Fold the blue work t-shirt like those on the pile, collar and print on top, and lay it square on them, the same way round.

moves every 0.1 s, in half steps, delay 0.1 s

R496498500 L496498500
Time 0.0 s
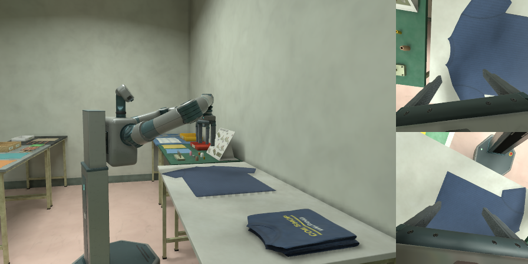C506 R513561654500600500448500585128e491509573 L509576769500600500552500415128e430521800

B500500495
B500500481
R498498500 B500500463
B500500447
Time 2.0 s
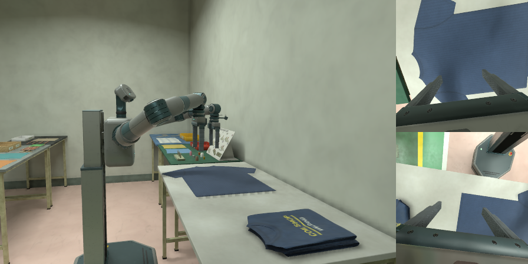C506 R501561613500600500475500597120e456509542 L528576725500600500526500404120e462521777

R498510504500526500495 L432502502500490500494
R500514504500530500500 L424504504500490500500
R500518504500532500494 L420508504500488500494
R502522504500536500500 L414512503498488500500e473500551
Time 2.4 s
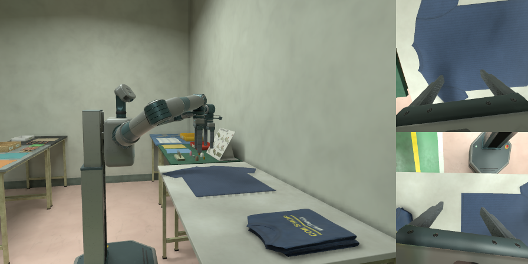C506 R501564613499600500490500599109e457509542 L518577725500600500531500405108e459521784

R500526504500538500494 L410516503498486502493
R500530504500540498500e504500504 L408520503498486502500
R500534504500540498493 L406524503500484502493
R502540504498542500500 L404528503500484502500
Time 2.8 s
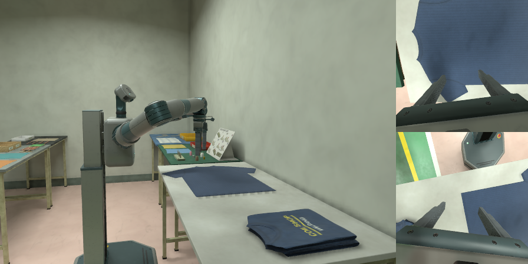C506 R502568613500600500511500599096e457510542 L504580725501600500539500408094e454521793

R502544504500544500493 L402530503500484502493
R502548506500546500500 L404534503500484502500
R502552506500546500493 L404538503500484502492
R502554504500546500500 L406540503500482502500
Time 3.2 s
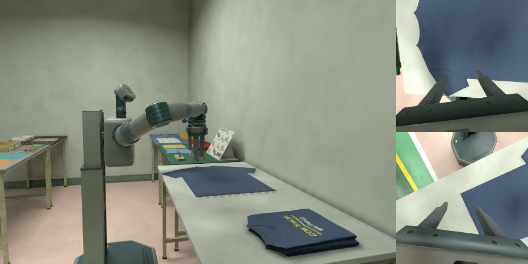C506 R503577614500600500537500593082e458512542 L488586725500600500548500412079e449522801

R502558506500546500493e516530501 L406542503498482500493e478512533
R502560506500546498500 L410544503498482500500
R502562506500546498493 L412546503500484500493
R502564506500546498500 L416548503500484502500
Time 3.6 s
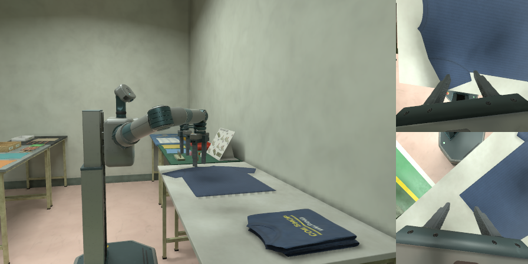C506 R503585615500600500557500582068e460515542 L475592725501600500555500417065e446524805

R502564506500546500494 L418548503500484502493
R502564506500546500500 L422548504498484502500
R502562506500544500495 L426548504500484502497
R502564504500542498500e518536503 L430550502500486500500
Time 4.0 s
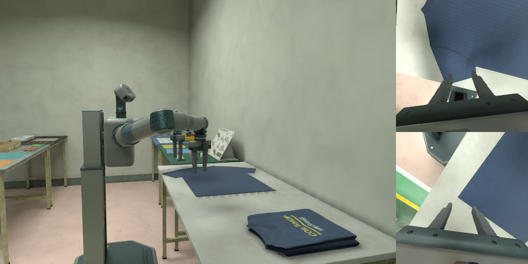C506 R504597615499600500578501563057e463520542 L461601726501600500563500423055e444528809

R502564504500540498495e518544501 L436554502500486500496
R502566504500538498500e520544505 L440556501500488500500
R502566506500536500497 L446558501498490502497
R502566506500534500500 L452556501498490502500
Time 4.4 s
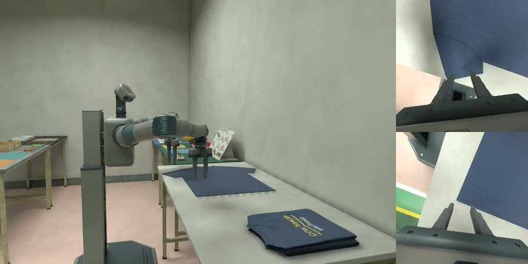C506 R505608616500600500589500545049e465526542 L452609726501600500568500427048e445533810

R502564506500530500497 L456556504500490502500
R500560504500528498500 L462552504500492500500
R500552504500524498500 L466546502500494500500
R500534502500516498500 L476530501
